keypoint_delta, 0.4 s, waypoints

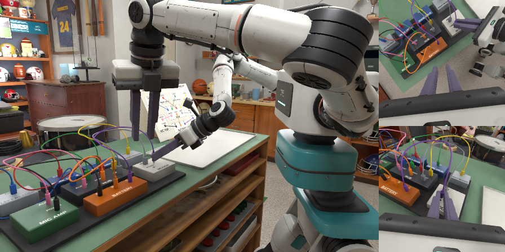R -104 289 786, -78 58 23, 28 0 96, 10. L -105 154 566, -13 96 27, 90 0 44, 25. Base. Camera 380, 0 23 97, 100 -1 0

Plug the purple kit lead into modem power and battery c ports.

R501510499501499511495499491 L500500500 B500500500
